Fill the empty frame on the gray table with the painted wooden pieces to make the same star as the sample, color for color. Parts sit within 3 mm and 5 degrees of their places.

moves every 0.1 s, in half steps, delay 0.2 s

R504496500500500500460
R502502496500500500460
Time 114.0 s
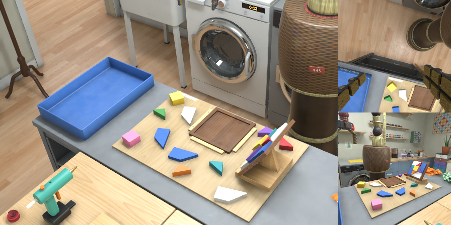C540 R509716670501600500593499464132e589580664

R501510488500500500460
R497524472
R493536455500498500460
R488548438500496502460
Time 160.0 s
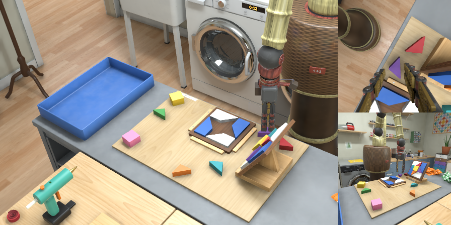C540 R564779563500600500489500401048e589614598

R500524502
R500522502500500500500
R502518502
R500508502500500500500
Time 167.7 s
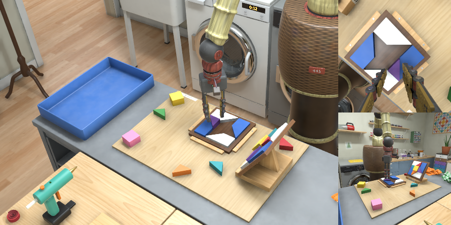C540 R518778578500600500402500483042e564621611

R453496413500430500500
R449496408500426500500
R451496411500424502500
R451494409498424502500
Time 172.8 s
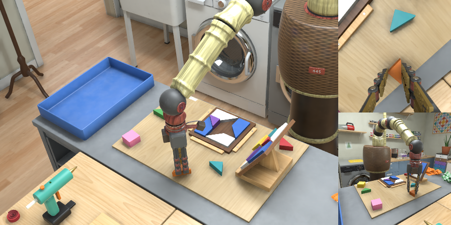C540 R486786523500600501516501401033e554668586

R514452516500480500500
R523454527500462500500
R532466537500444500500
R541480546500428500500
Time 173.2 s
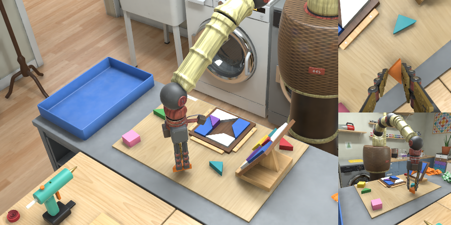C540 R487780524500600500523500403033e555660587

R545490551500420498500
R547496553502414498500
R547498553502414500500
R547496553502414500500
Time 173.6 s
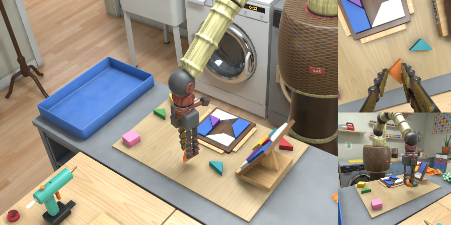C540 R494776532500600500565500424033e558645591

R549496553500412500500
R549496553500412500500
R549496553500414500500
R547496553502414498500
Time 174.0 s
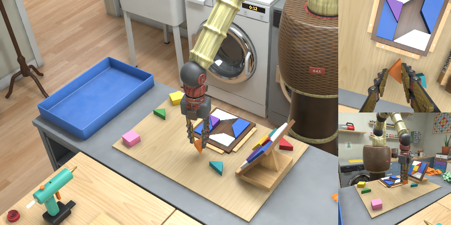C540 R503776543500600500597500476033e562635596

R547496553502412498500
R547496553502412500500
R547496555500414500500
R549496555500414500500
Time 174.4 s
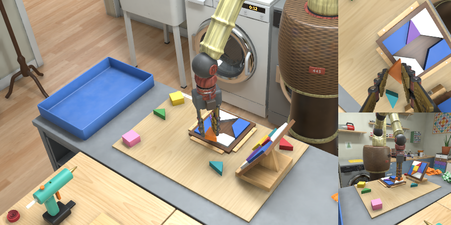C540 R513776554500600500593500537033e565627600

R547496555500412500500
R547496553502412500500
R547498551502414500500
R541500546502424500500
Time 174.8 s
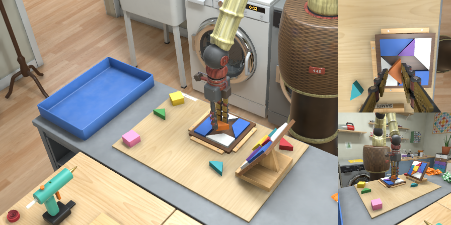C540 R522776565500600500554500584033e569620605

R536502540500436498500
R525504529500454498500
R518506518500470500500
R509504509
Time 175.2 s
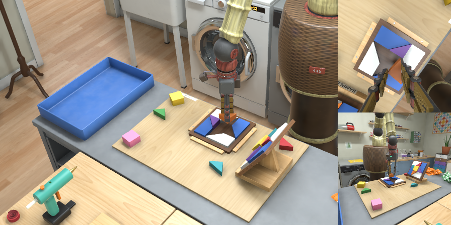C540 R530776575500600500502500600033e571616609

R504498502500496500500
hold
R502496502
hold
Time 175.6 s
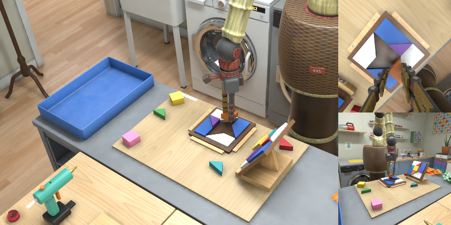C540 R532778577500600500489500599033e571616609

R502502502
R500508502
R500516502
R500520500500498502500
R504520502
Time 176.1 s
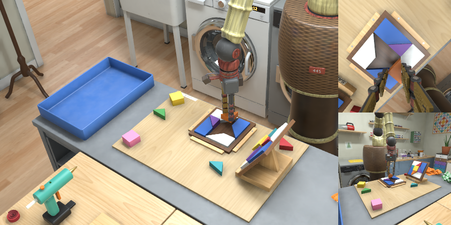C540 R532779577501600500489500599033e571617609

R508516503
R510510505
R508506505
R504502502
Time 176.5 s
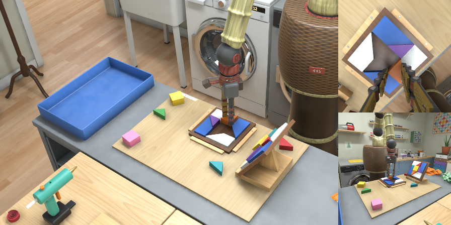C540 R532783577500600500488500599033e569620608

R502500500
hold
hold
R502500500500500500510
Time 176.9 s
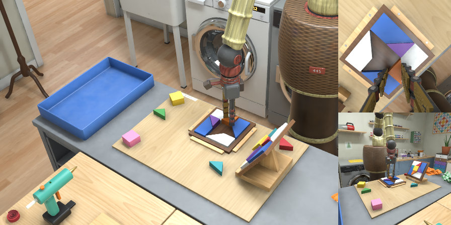C540 R533785577500600500488500599033e569621607

R502500502500500500507
hold
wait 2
R504496500
hold
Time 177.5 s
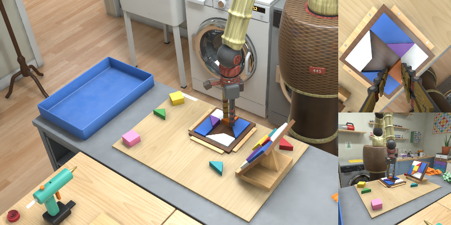C540 R533785578500600500488500599037e569622607

hold
hold
R502486502
R504474500500502500515
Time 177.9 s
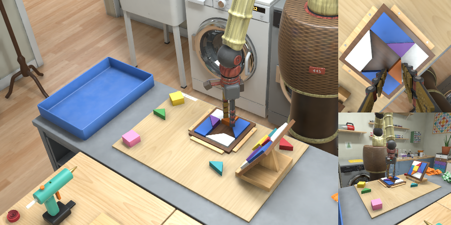C540 R533785577500600500488500599040e569622607

R512458497498504500500
R527452495498504502500
R547462489496508502500
R566478481494514501500
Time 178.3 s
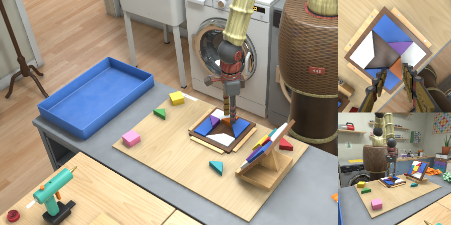C540 R534780577500600499490501599040e571618608

R581492470492518501500
R589494459490520501500
R593498453488520499500e545492470
R590498449488520499500e547494469
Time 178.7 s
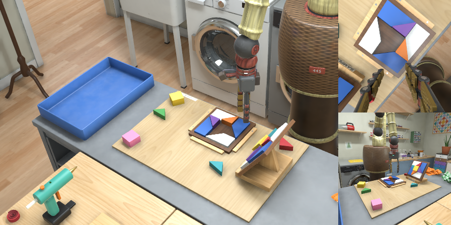C540 R548776572498600495500505600055e579612608

R586502444488520499500e548502467
R582510442488522499500e548514465
R572516443488520499500
R559518450490516499500
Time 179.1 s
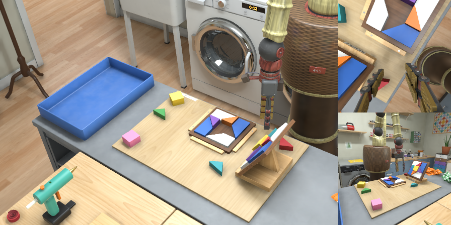C540 R566777561496599488514513598055e590610602

R540514462492510499500
R525508476494506497500
R511502489
hold
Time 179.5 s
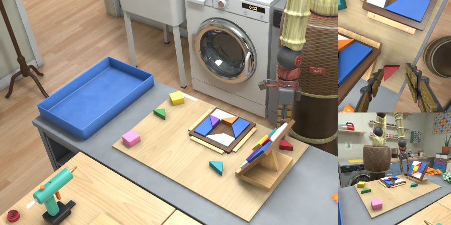C540 R577781552495598483524518595055e598614596

hold
hold
hold
hold
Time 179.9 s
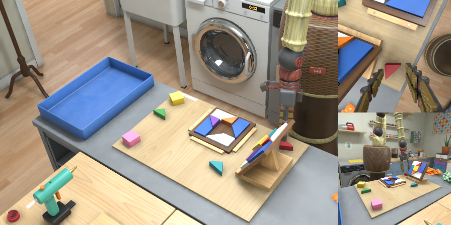C540 R578781551496598482525519595055e599615597

R498498502
R496498504
hold
hold
hold
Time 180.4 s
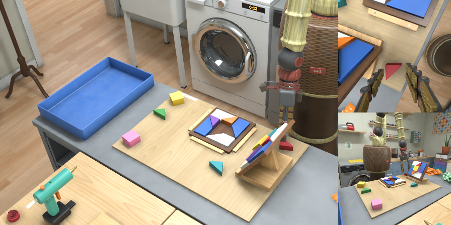C540 R577781550496598482525519595055e599615597

R498506498
R497514494
R497518492
R497516494
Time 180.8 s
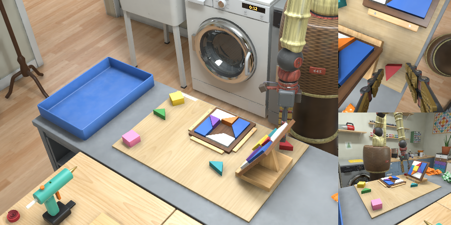C540 R577782550496598482525519595055e599616597

R500514500
R500512502
R500508502
R500506504
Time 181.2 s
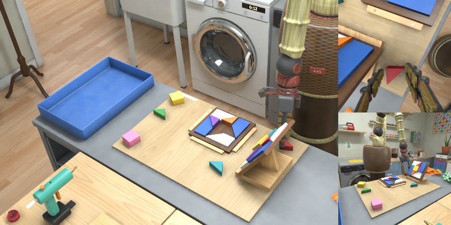C540 R576786549496598482525518595055e598620595

R501502508504500500500
R503496512510500499500
R505494513515500495500
R505498513517500494500
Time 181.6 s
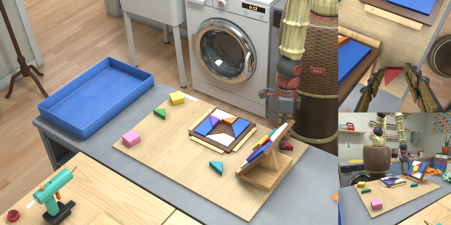C540 R576787549496599484525517595055e597621593

R503498512517500496500
R501494508515500495500
R501490506512500497500
R500492504508500499500
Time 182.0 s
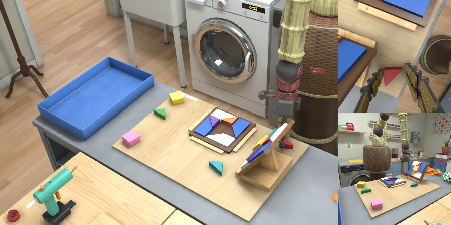C540 R577787551499600495526505597055e592617583

hold
hold
R500498500500500500486
hold
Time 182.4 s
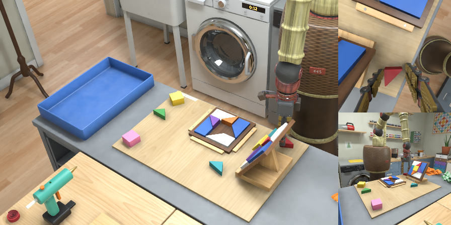C540 R577786552500600500526500597055e592617582

hold
hold
hold
hold
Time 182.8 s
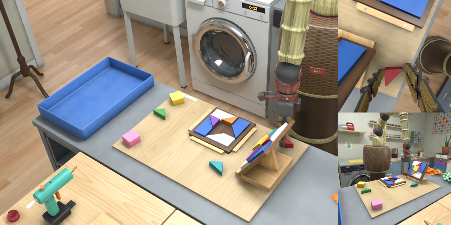C540 R577786551500600500525500597054e592618581

hold
hold
R500496502500500500494
hold
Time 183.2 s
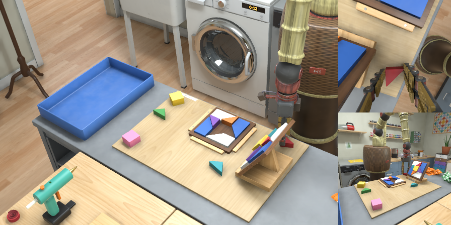C540 R577786551500600500526500597046e593618581

hold
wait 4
R502486502
R500474504498502500500
R491460507498510500500
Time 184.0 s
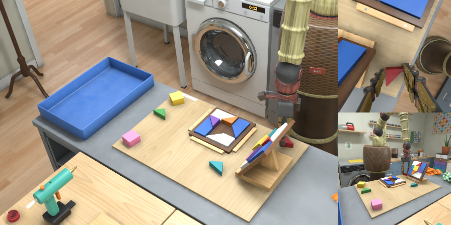C540 R577786551500600500526500597046e593617582

R483454512500520500500
R466456519500534500500
R451468525502550498500
R437484530500566498500
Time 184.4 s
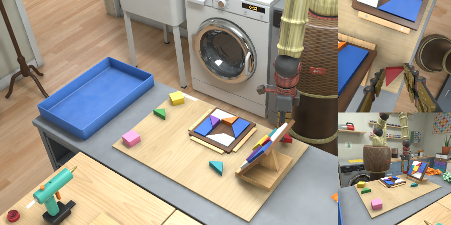C540 R575779552500600499532501595046e593612585

R426494531500574500500
R422498532500578500500
R421496528502578500500
R421496526502578502500
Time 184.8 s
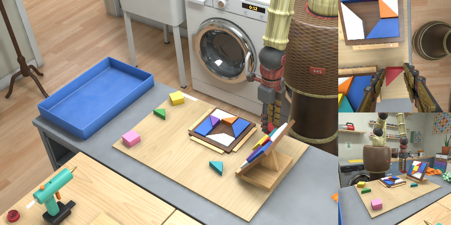C540 R563776558501600500569500572046e586610592

R421496522502578502500
R422496518500580502500
R420496516500580500500
R418496514500580502500
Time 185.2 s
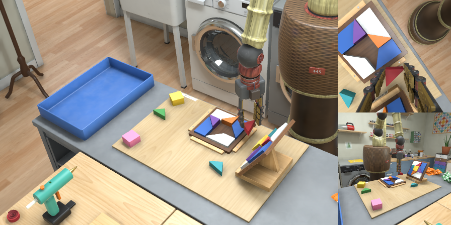C540 R547776563501600500597499524046e577612597

R421496510500578502500
R431500507500568502500
R443502504500558500500
R462504502500542500500
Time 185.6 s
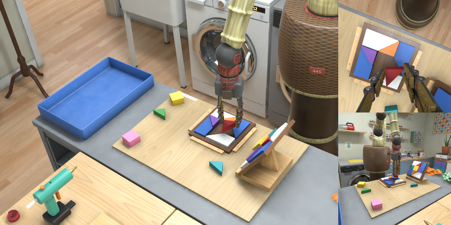C540 R529776565501600500595499468046e568615601

R476504500500526502500
R490502501500512502500
hold
hold
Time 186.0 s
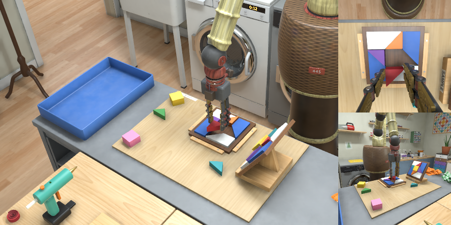C540 R520777565501600500580499439046e563619602

hold
hold
hold
R504496500
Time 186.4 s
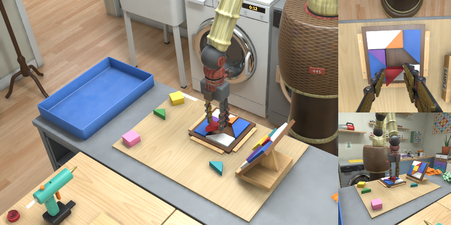C540 R519778566500600500579499438046e563619602

R506496501
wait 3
R504500502
R506506505500498500500
R506516505
